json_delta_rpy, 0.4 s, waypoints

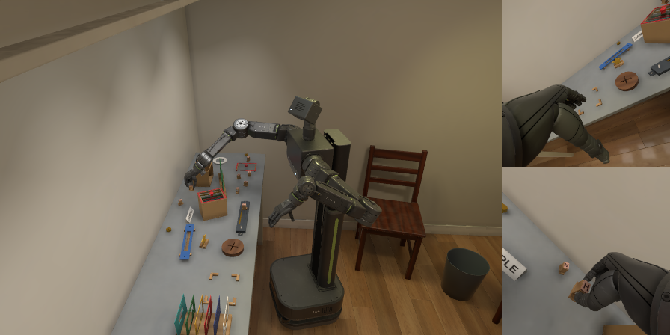R 687 -192 963, 1 0 -100, 98 -18 1, 8, tips 13 23 104, 13 52 105, 5 37 55, -8 34 49, -18 34 45. L 302 422 1128, 0 0 -100, -100 0 0, 81, tips 13 10 103, 18 -89 104, 3 -90 105, -11 -90 102, -24 -88 86. Base. Camera 626 1552 2079, -15 -85 -50, -98 18 -2

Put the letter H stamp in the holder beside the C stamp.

{"right": {"position": {"x": -67.0, "y": 41.6, "z": 79.1}, "rotation": {"roll": 0.0, "pitch": 0.6, "yaw": -1.6}, "grip": 0.00, "thumb": {"thumb_x": 0.5, "thumb_y": 4.2, "thumb_z": -1.1}, "index": {"index_x": 0.4, "index_y": -3.4, "index_z": -0.9}, "middle": {"middle_x": 0.0, "middle_y": 0.4, "middle_z": 1.4}, "ring": {"ring_x": 0.0, "ring_y": 0.4, "ring_z": 0.7}, "little": {"little_x": 0.0, "little_y": 0.2, "little_z": 0.9}}, "left": {"position": {"x": 0.1, "y": 0.3, "z": -0.1}}, "base": {"forward": 0.0, "left": -0.1, "turn_left": 0.0}}
